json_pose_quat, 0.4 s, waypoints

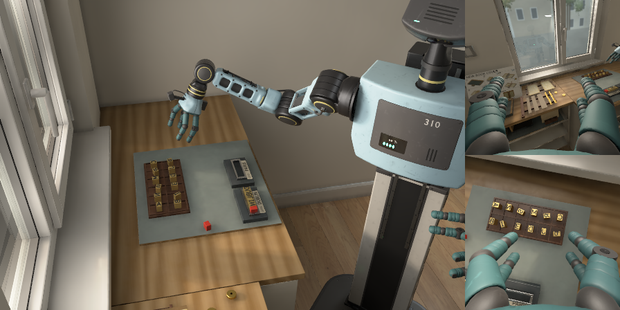R 135 -721 185, 37 -24 -90, -55 -84 0, 75, tips 19 -45 131, 19 47 131, -19 47 131, -19 -47 131. L 405 151 378, 47 -88 -7, -88 -46 -15, 112, tips 19 66 131, 19 -66 131, -19 -66 131, -19 66 131. Base. Camera 1164 156 1039, -68 -44 -58, -54 84 0
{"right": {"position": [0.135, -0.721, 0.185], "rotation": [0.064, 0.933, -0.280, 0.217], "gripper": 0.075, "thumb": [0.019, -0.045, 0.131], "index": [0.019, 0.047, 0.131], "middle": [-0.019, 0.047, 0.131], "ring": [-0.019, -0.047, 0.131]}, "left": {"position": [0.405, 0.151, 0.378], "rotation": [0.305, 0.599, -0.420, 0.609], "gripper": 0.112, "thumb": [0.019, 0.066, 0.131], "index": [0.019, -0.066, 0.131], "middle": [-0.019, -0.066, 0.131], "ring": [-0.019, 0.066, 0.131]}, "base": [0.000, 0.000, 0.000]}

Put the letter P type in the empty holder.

{"right": {"position": [0.137, -0.739, 0.162], "rotation": [0.065, 0.933, -0.280, 0.217], "gripper": 0.041, "thumb": [0.019, -0.026, 0.131], "index": [0.019, 0.029, 0.131], "middle": [-0.019, 0.029, 0.131], "ring": [-0.019, -0.029, 0.131]}}
